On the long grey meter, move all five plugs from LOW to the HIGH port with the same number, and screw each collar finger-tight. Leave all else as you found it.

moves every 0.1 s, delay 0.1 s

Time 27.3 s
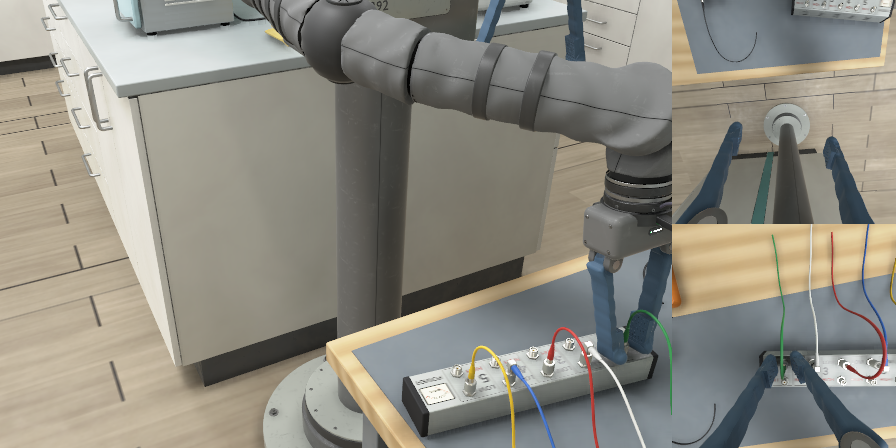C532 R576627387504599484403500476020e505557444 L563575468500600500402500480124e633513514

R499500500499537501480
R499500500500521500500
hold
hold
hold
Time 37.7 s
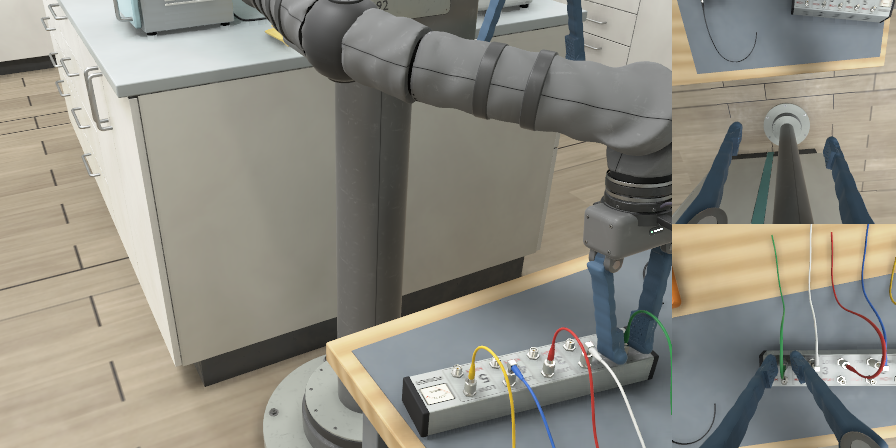C532 R577627387504599484403500476021e505556444 L563575468500600500402500480124e633513514

R499500500500537500480
R499500500500521500500
hold
hold
hold
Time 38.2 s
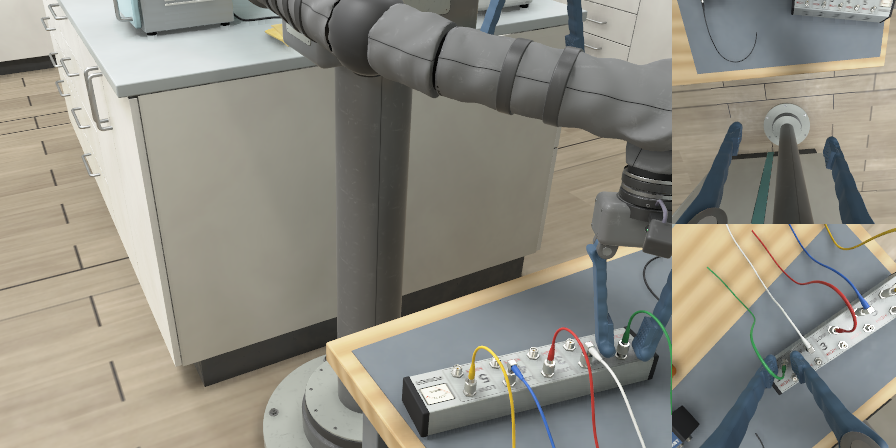C532 R576627387497599483402500518017e510556446 L563575468500600500402500480124e633513515

R500500500
hold
hold
R500500500500490500500
R501500500500472500500
R501500500500453500500
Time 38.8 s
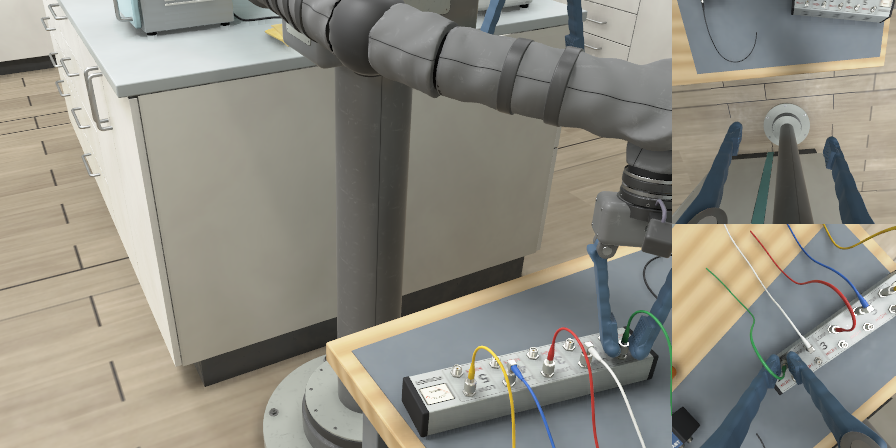C532 R576627387498598483401500514010e508556445 L563575468500600500402500480124e633513515

R502500500500439500500
R502500501500432500500
R502500501500428500500e481503492
R501500502500427500500
R501500502500427500500
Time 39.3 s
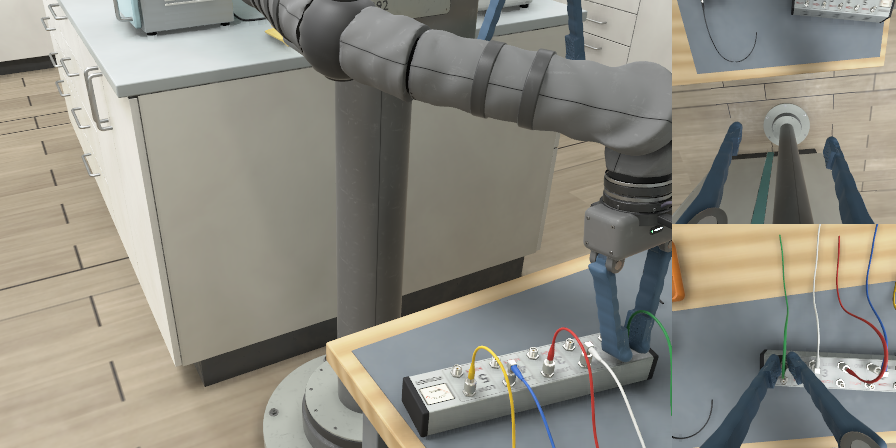C532 R577627387511599487423500436010e500557442 L563575468500600500402500480124e633513515

R501500502500434500500
R500500501500446500500
R500500501499463500500
R500500500499479500500
hold
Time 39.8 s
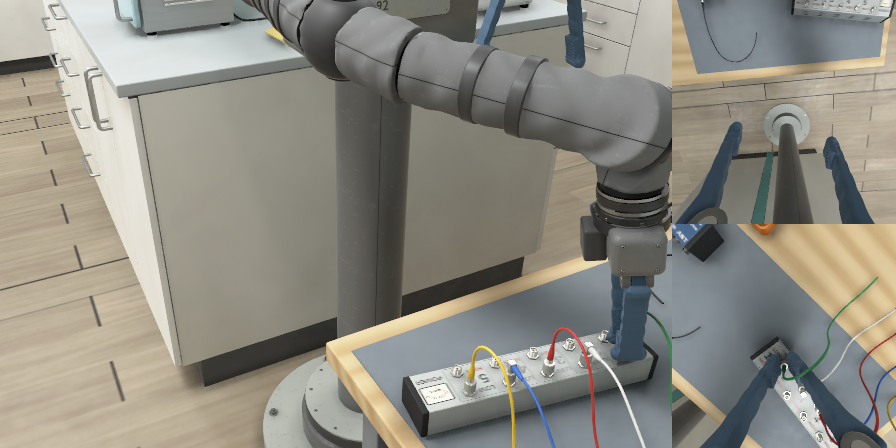C532 R577627388517599498489500401010e502556443 L563575468500600500402500480124e633513515

R500500500500497500500
hold
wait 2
R499500500500500500510
hold
hold
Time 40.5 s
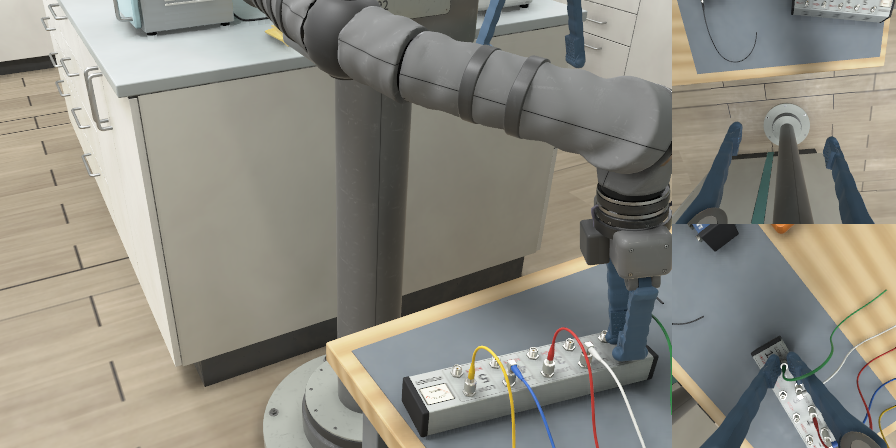C532 R577627388517599499494500400013e503556443 L563575468500600500402500480124e633513515

hold
hold
hold
R501500499500510500500
R500500499500528500500
R500500499500547500500
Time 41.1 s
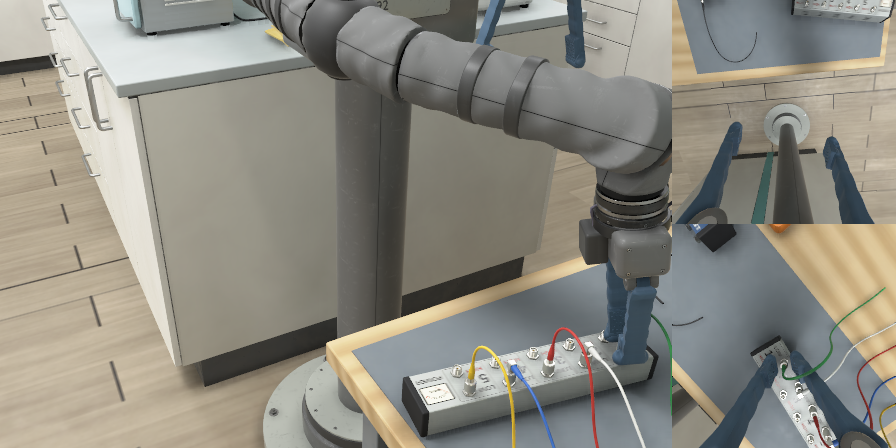C532 R577627388517599498489500401021e502556443 L563575468500600500402500480124e633513515

R499500499500561500500
R499500499500568500500
R499500498500572500500
R499500498499573500500e515503506
R499500499499574500500
